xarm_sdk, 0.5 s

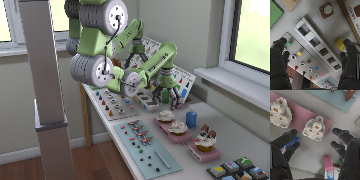R 409 1 110, 0 -1 -100, -44 90 0, 80, tips 18 -48 146, 18 48 147, -18 48 147, -18 -48 147. L 437 454 162, 0 0 -100, 76 -65 0, 126, tips 18 74 147, 18 -74 147, -18 -74 147, -18 74 147. Base. Camera -118 -1010 639, 32 87 -37, 94 -35 -2
right.set_servo_cartesian([409.0, 1.1, 110.1, -179.8, -0.1, -154.1])
right.set_gripper_position(542)
right.move_thumb(18.2, -48.2, 146.2)
right.move_index(18.4, 48.3, 146.8)
right.move_middle(-18.4, 48.4, 146.5)
right.move_ring(-18.4, -48.3, 146.8)
left.set_servo_cartesian([437.5, 453.8, 162.3, -179.9, 0.0, 49.7])
left.set_gripper_position(850)
left.move_thumb(18.4, 74.0, 146.6)
left.move_index(18.4, -74.1, 146.5)
left.move_middle(-18.4, -74.1, 146.5)
left.move_ring(-18.4, 74.1, 146.5)
base.move(0.0, 0.0, 0.0)

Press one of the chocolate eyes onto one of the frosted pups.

right.set_servo_cartesian([410.6, 3.0, 109.2, -179.7, -0.3, -154.1])
right.move_index(18.4, 48.7, 146.9)
right.move_middle(-18.4, 48.7, 146.6)
right.move_ring(-18.4, -47.9, 146.8)
left.set_servo_cartesian([439.1, 455.9, 160.6, -179.9, 0.1, 49.7])
base.move(-24.1, -30.2, 0.2)
